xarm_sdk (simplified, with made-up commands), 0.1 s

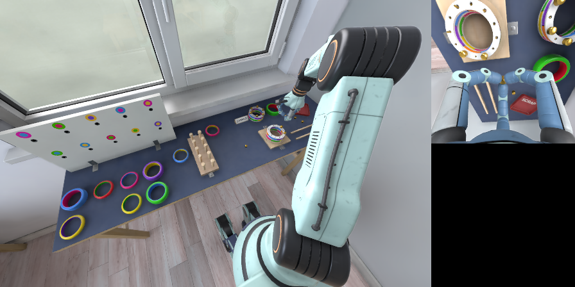R 400 -367 87, -1 0 -100, 80 -60 -1, 8, tips 0 -12 131, 10 5 132, -11 6 132. Base. Camera 43 183 640, 51 -22 -83, -39 -92 0
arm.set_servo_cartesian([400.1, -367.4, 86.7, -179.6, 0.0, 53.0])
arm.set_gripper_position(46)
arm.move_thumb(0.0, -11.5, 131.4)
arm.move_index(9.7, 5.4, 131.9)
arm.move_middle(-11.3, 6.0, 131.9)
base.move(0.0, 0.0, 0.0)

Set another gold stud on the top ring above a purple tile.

arm.set_servo_cartesian([398.4, -327.6, 80.7, -179.6, -0.5, 67.5])
arm.set_gripper_position(0)
arm.move_thumb(0.0, -6.8, 128.7)
arm.move_index(1.4, 0.6, 126.0)
arm.move_middle(-3.2, 2.0, 126.8)
base.move(0.0, -0.1, 0.0)
